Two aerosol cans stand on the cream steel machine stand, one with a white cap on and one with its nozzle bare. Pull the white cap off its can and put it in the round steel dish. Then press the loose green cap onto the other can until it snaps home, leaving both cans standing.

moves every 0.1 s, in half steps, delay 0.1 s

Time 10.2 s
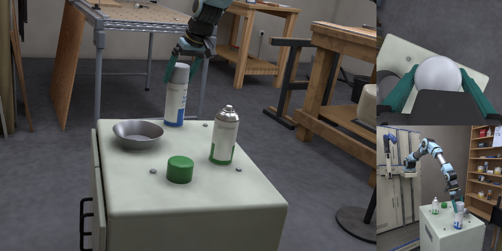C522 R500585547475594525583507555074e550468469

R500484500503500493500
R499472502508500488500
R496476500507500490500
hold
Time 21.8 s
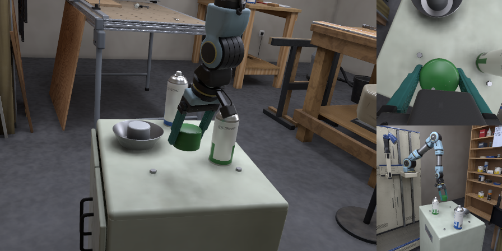C522 R510594463481594529585500553064e532445432

R547414546
R557424554
R562438561
R567448566
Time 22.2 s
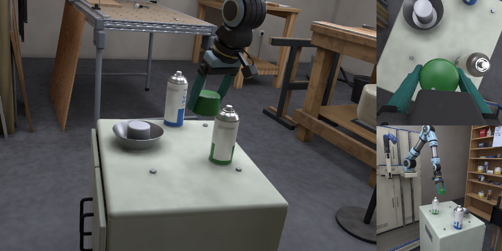C522 R519575473481594529584500554064e550430430

R567460566
R561476559501500498500
R542504539
R519524517
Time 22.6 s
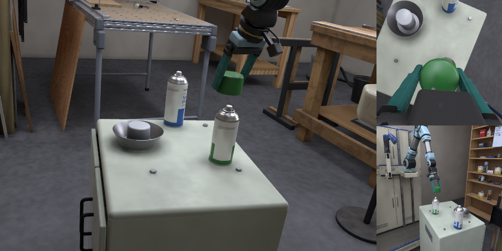C522 R533566486482594529584500554064e566425435

R505522504
hold
hold
hold
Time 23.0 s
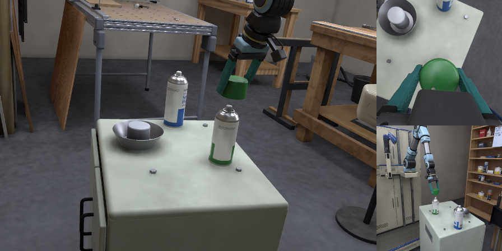C522 R536570489482594529584500553064e566427440

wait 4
R499510502
R496524505
R495538506
R497544507
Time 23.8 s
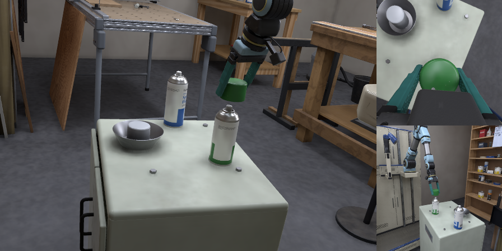C522 R535573489482594529584500553064e565429442

R498544504
R499538502
R500530500
R501522498
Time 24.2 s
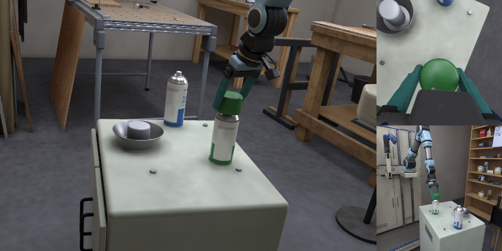C522 R534582490482594529585500553064e561436449

R501516498
R501512498
R503514499
R503516499
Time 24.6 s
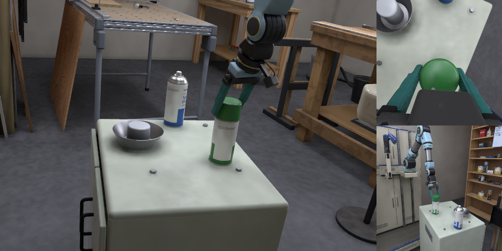C522 R535586490481594529585500553064e560438451

R501518498
R501516498
R501508498
R500498500
R500490500
